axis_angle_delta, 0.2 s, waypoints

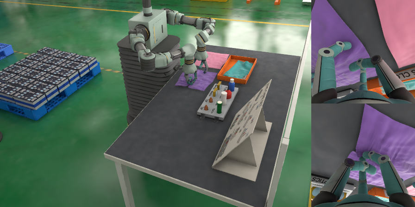R 449 -261 18, 0 0 -100, 6 100 0, 11, tips 0 24 112, 8 3 146, -8 3 146. L 452 -57 15, -1 0 -100, 2 100 0, 55, tips 0 -26 111, 36 -20 147, -35 -20 146. Base. Camera 1060 -1712 990, -43 69 -58, 88 47 -9

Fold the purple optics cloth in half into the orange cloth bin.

right position: 0.0 0.0 0.0; gripper: 0.7; thumb: 0.0 0.0 0.2; index: -0.3 0.0 -0.2; middle: 0.2 0.1 -0.1
left position: -0.1 0.0 -0.2; rotation: 0.59 0.80 -0.01 0.4; gripper: 5.6; thumb: 0.0 0.0 -0.1; index: 0.0 -0.1 0.0; middle: -0.1 -0.1 0.0
base: 0.0 0.0 0.0
